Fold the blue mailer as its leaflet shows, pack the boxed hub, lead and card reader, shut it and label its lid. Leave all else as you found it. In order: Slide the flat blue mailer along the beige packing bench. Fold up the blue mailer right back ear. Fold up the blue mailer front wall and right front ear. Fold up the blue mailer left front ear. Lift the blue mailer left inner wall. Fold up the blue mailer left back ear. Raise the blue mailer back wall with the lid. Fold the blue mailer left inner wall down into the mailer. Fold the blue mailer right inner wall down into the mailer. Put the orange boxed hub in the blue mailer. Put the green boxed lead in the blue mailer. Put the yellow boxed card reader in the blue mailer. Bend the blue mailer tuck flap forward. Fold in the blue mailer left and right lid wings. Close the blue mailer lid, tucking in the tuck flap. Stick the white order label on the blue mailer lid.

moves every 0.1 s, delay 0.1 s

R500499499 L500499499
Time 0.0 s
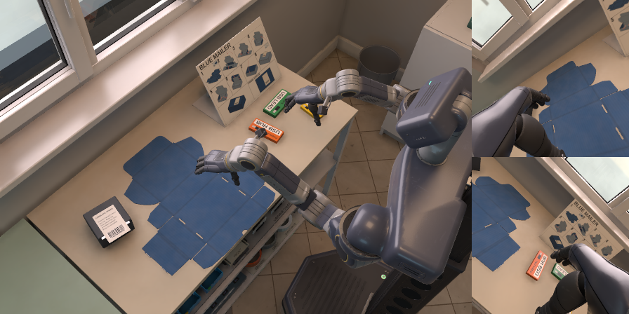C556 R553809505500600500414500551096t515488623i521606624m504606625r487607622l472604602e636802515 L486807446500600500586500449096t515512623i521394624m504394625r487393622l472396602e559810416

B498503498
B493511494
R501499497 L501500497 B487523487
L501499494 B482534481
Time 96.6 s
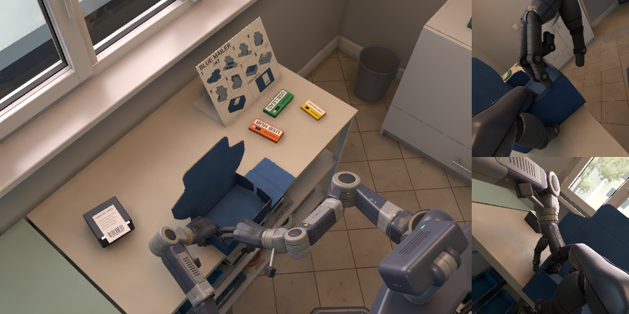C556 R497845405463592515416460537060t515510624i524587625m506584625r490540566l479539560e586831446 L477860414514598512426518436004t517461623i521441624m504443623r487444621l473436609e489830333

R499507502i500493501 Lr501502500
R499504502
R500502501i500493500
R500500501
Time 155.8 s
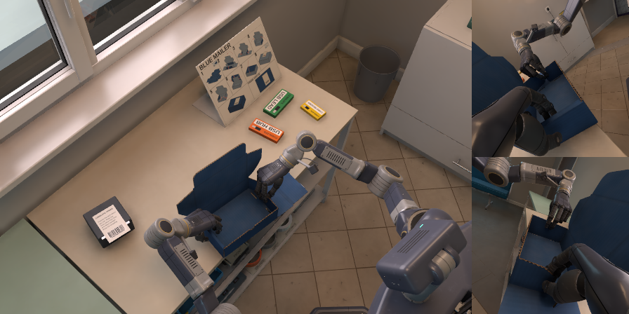C556 R524853451484592465412470462000t515540624i524554626m506555625r490543557l479542552e622838457 L478848415520597511426522437026t515474624i523433625m506433625r490459563l478460557e490827338

Lr500500502l501500501
hold
Lr500501501
L500500498r500501501l500501501
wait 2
L501500500
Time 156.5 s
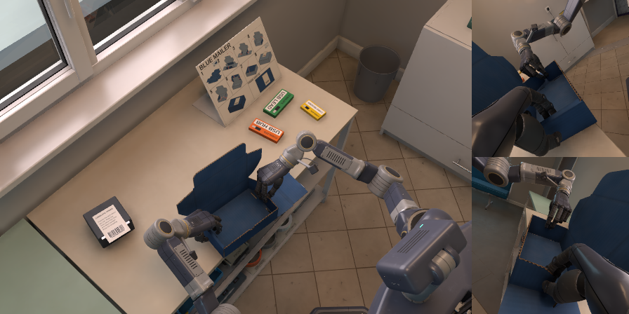C556 R524853451484592465412470462000t515540624i524554626m506555625r490543557l479542552e622838457 L478848414520597511426522437027t515474624i523432625m506432625r490460566l478461559e489827338

hold
Rt501508497i499493497m499494497r500499501l500499501 L501498500t500503500i500497500m500497500
Rt503521490i497487494m499487493 L501491499499499502500
Rt505534481i495481491m499481489 L501484499498498504500t500505500i500495500m500495500
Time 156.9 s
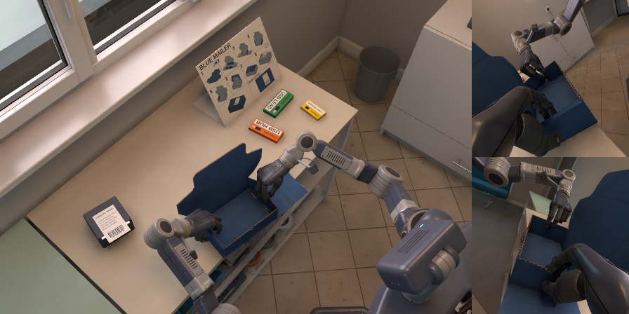C556 R524853451484592465412470462000t515541624i524553625m506554625r490542558l479541552e622838457 L478848414520597511426522437030t515475624i523431625m506431625r490460566l478461559e489827338

Rt505536479i494480490m499481489r500501499l500501500 L501481500498497504500t500504500
Ri494479489m499483490l500501499 L502481501497496504500t500505500i500496500m500496500
Rt505534480r500501498 L505482503497496504500t500505500i500496500m500496500
L508484505498497504500t500504500i500496500m500496500
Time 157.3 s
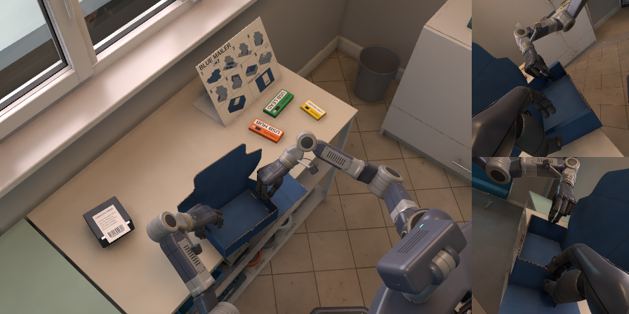C556 R524853451484592465412470462000t516543623i525553625m506552624r490543557l479542551e622838457 L478840415513599507428514432040t515481624i523426625m506426625r490460566l478461559e488824338

Rm499482489 L510487508498497504500t500505500i500495500m500495500
L512490510497497504500t500504500m500496500
L514494512497497504500t500505500i500495500m500495500e502494507
L515496513498497504500t500504500m500496500e501494506
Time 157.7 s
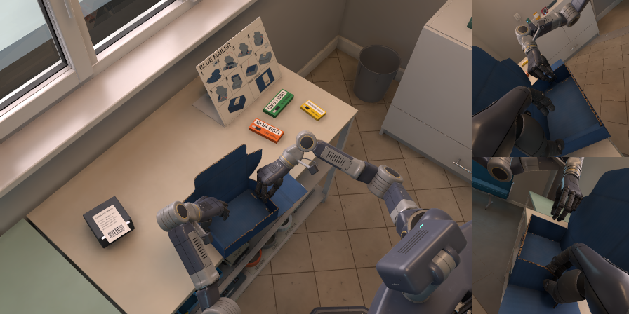C556 R524853451484592465412470462000t515543623i524553625m505552624r490543556l479542551e622838457 L483834419507600504430507429051t515486624i523420625m506420625r490460566l478461559e488821340

L515497512498497503500t500506500i500495500m500495500
Rt503525488i496484493m500488493 L515498512498497503500t500504500
R501502497t501507497i499495498m500496498 L515501512498497504500t500506500i500494500m500494500
R501499497t500499500i499501500m499501500 L514504511498498503500t500504500i500496500m500496500
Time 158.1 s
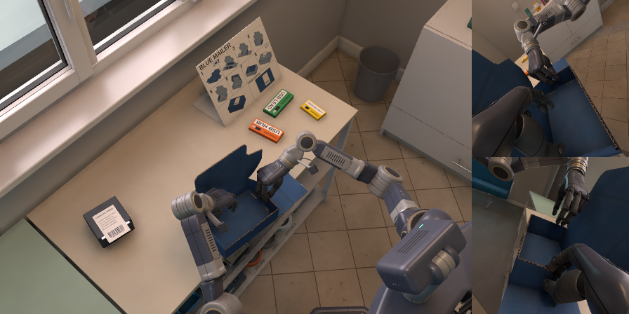C556 R524853450484592465412471462000t516543623i527553625m506552624r490543556l479542551e622838457 L489834424501600501433501425062t515492624i523415625m507415625r490460566l478461559e489819343

R501497498t499498500i498503500m499502500 L511509509t500506500i500494500m500494500
R501494499t499501500i499500500m500500499 L508514506
R501493499t499500500i499501500m500501500 L504517502t500506500i500494500m500494500
R500493499t500495500i500505500m500505500r500500501 L502518500
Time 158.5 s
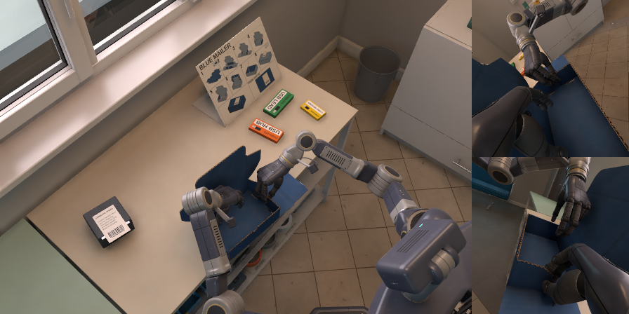C556 R524852450485592464412471462000t515541623i525556626m505554624r490543556l478542551e622838458 L493839428500600499434499425075t515498624i523408626m507408625r490460566l478461559e491821345

R501494500502499501500t500487500i501513499m500513500r500500503l500500503 L501518499t500506500i500495500m500495500
R501496502504499501500t500493501i499505500m501506501r500499504l500499503 L501518499i500496500m500496500
R502497503505499501500t500490501i499508500m501509501r500500504l501497504 L500519499t501505500i500495500m500495500
R502497504505500501500i499504500r500498505l501498505 L500519499t501504500i500496500m500495500
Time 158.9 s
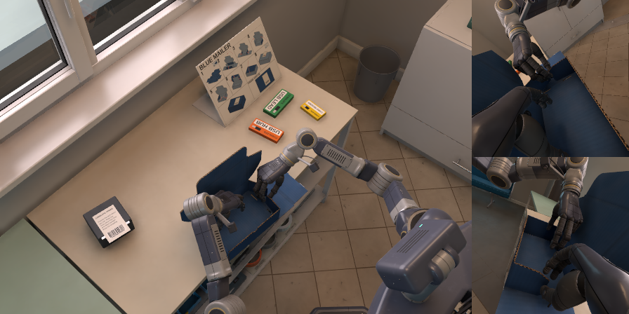C556 R524850451485594468413472459019t515530624i524565626m506564625r490542560l478540554e622836458 L493848428500600499434499425090t515506624i524400626m507401625r490460566l478461559e492827344

R502497504505500501500t500492500i500507500m500507500r500498504l500500503 L500520499t500504500i500496500m500496500e501508496
R501497503505499501500t500497500i500502500m500502500r500498503l500500503 L501519499
R501497503505499501500t500494500i500505500m500505500r500500502 L501517499
R501497503505499502500r500500502 L500514499
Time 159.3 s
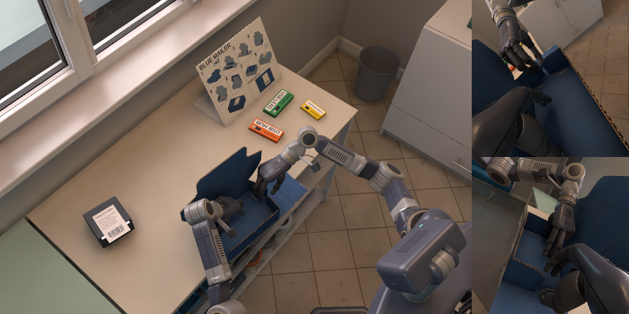C556 R525849453483595475414474457033t515523624i524571625m506571625r490540565l479539559e622835459 L493856428499600499434499425096t515509624i524398626m507397625r490460566l478461559e493831342

R499498505508500503500t500495500i500504500m500505500l500500501 L500512499
R496499506512500505500 L501512499
R493500506515500506500 L501512499
R491501506515500506500e502498501 L500514498
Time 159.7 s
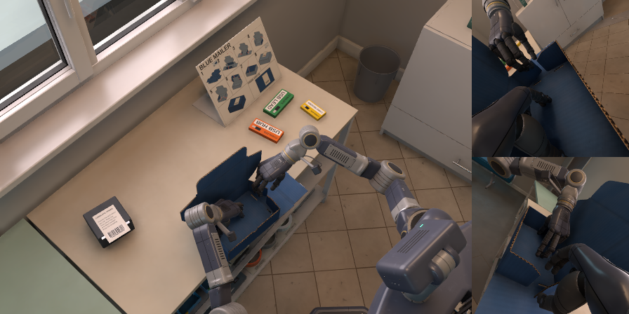C556 R523848456478597488415475453041t515519624i524575625m506575625r490540566l478539560e623834459 L493860428500600501434500425096t515509624i523399626m507398624r490460566l478461559e493833342

R488501501510500505500 L500514499m499498501
R486501495505500503500
R485501491502500501500 Lm499497502
R485500489 Li500497499
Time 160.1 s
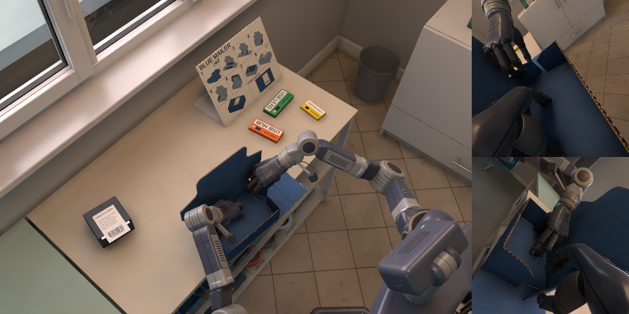C556 R517848455472596501417476450042t515518624i524575625m506576625r490540566l478539560e621834459 L493860428500600502434502425096t515510623i523399626m507398624r490460566l478461559e493834341

R485500489 Lm499496503
R487499490 Li501497499
R497498497 L500513499496499502500t500499501i501497499
R507496505 Li500499500m499495502
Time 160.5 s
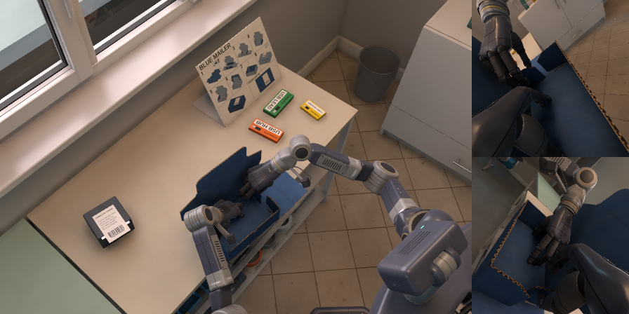C556 R512848451472596501417477450042t515518624i524575625m506576625r490540566l478539560e617833459 L493860428501600503434503425096t515510624i524397625m507398625r490460566l478461559e493834341

R511488507e508492504 L500514499
R513479506i500501500 Lt501499500
R520472506497501501500 Lm498494501
R529471508494502503500t500497500i500503500m500503500
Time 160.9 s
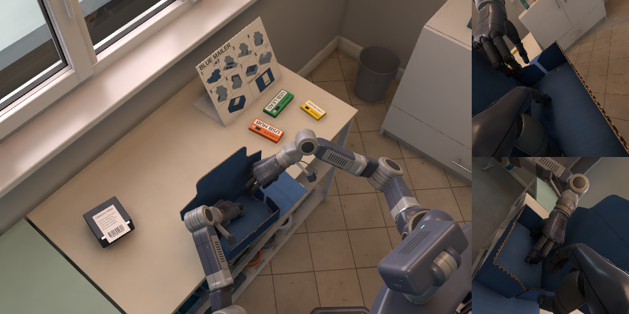C556 R517841454472596501417476450042t515518624i524575625m506576625r490540566l478539560e620831460 L493860428501600503435503424096t515509624i524397625m507398625r490460566l478461559e493834341

R538479512490503505500
R543489515487503506500t500496500i500504500m500504500e535518493
R543493515487503506500t500496500i500503500m500503500e534519490
R537495513489503505500e527517489 Lt501499500m497494501
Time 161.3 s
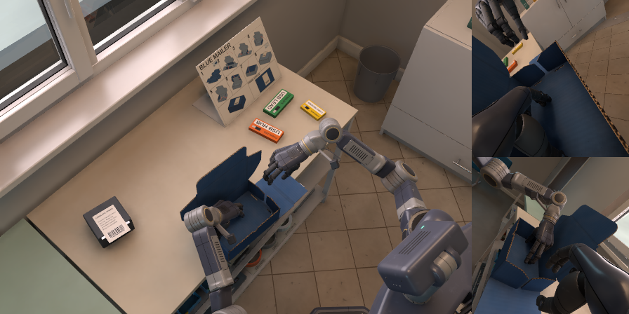C556 R536833460463592486417460460051t515514624i524580625m506580625r490540566l478539560e636837458 L493860428500600503435503424096t515509624i524397625m507398625r490460566l478461559e493834341

R521498507494501503500 Lt501498500
R506500503498500501500 Lm497493501
Lt501497500
Lt501496501
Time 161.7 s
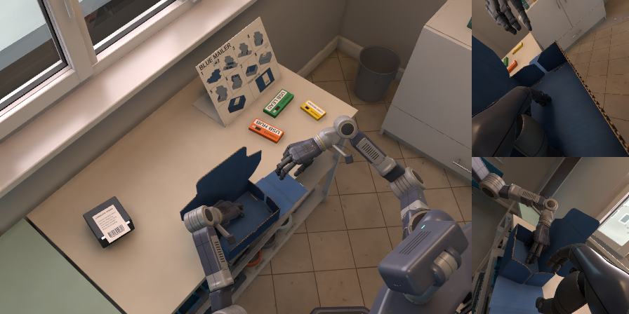C556 R542832461460590482418456463053t515513624i524580625m506581625r490540566l478539560e640839456 L493860428501600503435503424096t515509623i524397625m507397625r490460566l478461559e493834341

L501514500
hold
Lm497493501
R500501501
hold
Lm496493501
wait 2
R508511502499499502500 Lm496493500
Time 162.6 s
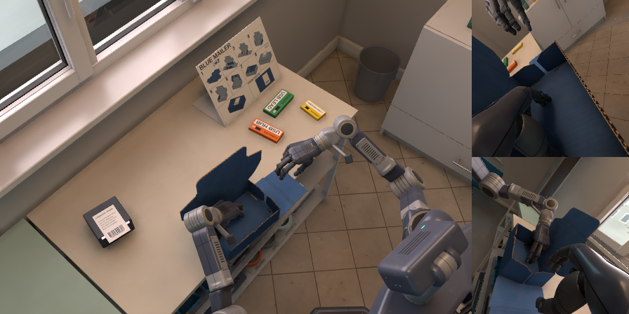C556 R542832462460590482418456463053t515513624i524580625m506581625r490540566l478539560e640839456 L493860428501600503434503425096t515509623i524397625m506397626r490460566l478461559e493834340

R520527504497499506500
R529537507496498509500 Lt502497500
R531539508495498510500e517534468
R529540511495498510500e513527472 Lt502497501
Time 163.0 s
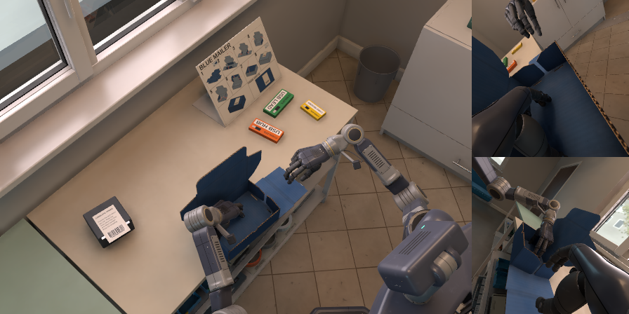C556 R551843463452584477424446464053t515513624i524580625m506581625r490540566l478539560e645850449 L493860428500600503434502425096t515509623i524397625m506397625r490460566l478461559e493834341

R526539516496498510500 Lt502497501
R514538510496498509500
R497536496496498508500
R485525486497498505500
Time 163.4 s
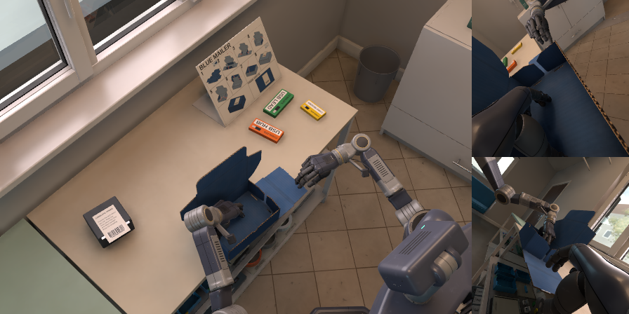C556 R558860467440574470434433466053t515513624i524580625m506581625r490540566l478539560e648860437 L493860428500600503434502425096t515509623i524397625m506397625r490460566l478461559e493834341

R480510483
R485501487
Lm497492501
R499500499
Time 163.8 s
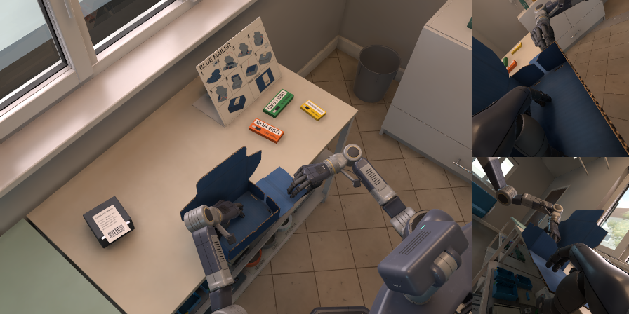C556 R552864461439572468436431467053t515513624i524580625m506581625r490540566l478539560e644865433 L493860428500600503434502425096t515508623i524397625m506397625r490460566l478461559e493834341

hold
hold
R498487500e503494507
R494467500500499499500
R489455498501499498500
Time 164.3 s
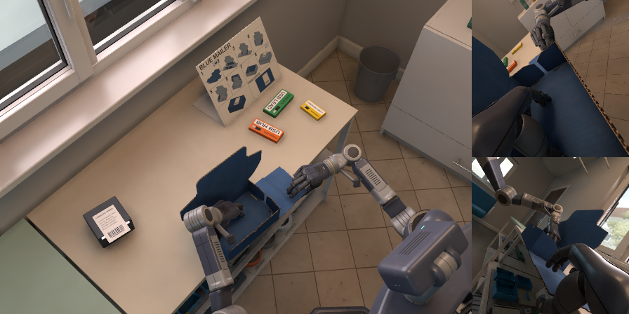C556 R551862461439572468436431467053t515512624i524580625m506581625r490540566l478539560e645864434 L493860428501600503434503425096t515508623i524397625m506397625r490460566l478461559e493834341

R484453496502499497500t500501500 Lt502497500
R479455493502498497500e491476528
R475458490501498497500e488474527 Lm497494500
R471463485501498497500t500502500e484475524
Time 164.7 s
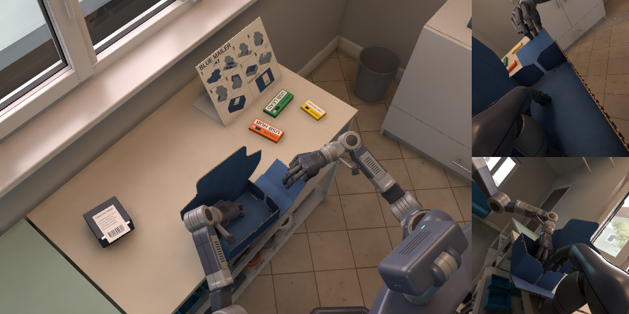C556 R545842459443575468434434463054t515511624i524580625m506581625r490540566l478539560e642855445 L493860428500600503435502424096t515507623i524397625m506394625r490460566l478461559e493834341

R468468480502498497500t500503500 Lt502497501m499498501
R468475477502499497500 Lm499499501
R470482476502499498500t500504500 Lm499500501
R475490479501499499500 Lt501496501m500501501
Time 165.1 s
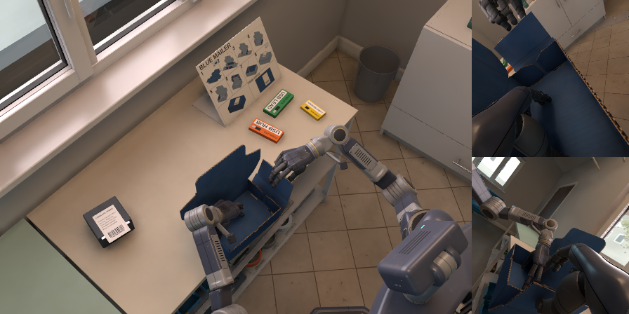C556 R530827449448580469432439459054t515511624i524580625m506581625r490540566l478539560e631843455 L493860429500600502435502424096t516508623i524397625m505393625r490460566l478461559e493834341

R481495483501499499500t499503500e488491505
R488498489t499503500 Lt501496501m500502502
R495499496500500500500 Lm500503502
R509502508
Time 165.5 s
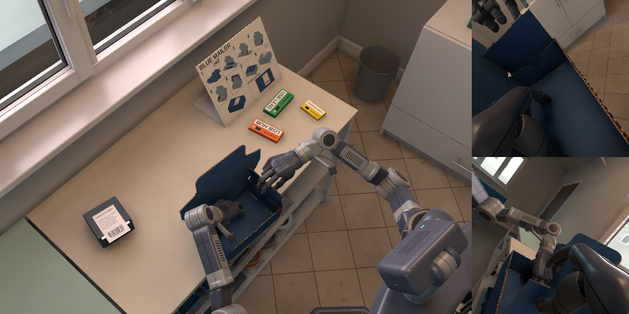C556 R524825443450581469431441457052t515513625i524580625m506581625r490540566l478539560e628841456 L493860429500600502435502424096t516508623i524397625m505393624r490460566l478461559e493834341

R525504523 Lt501496501m501504502
R535509531 Lm501505502
R537514530t501500500e523507494 Lt500497501
R536514530500501500500e523505494 Lm501506503
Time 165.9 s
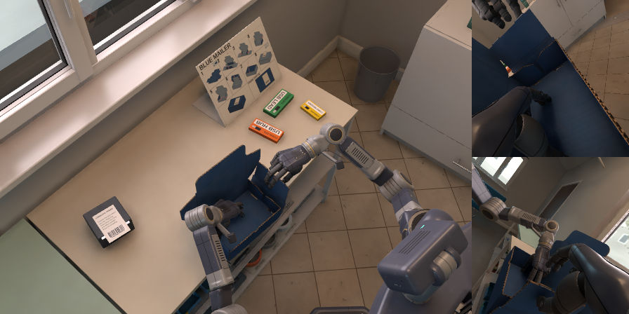C556 R535827453449580469431441458051t514515625i524580625m506581625r490540566l478539560e636844454 L493860429500600502435502424096t516509623i524397625m506393624r490460566l478461559e493834341

R535512532499502500500t501499500e520504495 Lm501506503
R534508535499503501500t500498500e517502496 Lm501507503
R533504538499505501500e515499498 Lt500496500
R528512533499506501500i500501500e512503495 Lm501507502
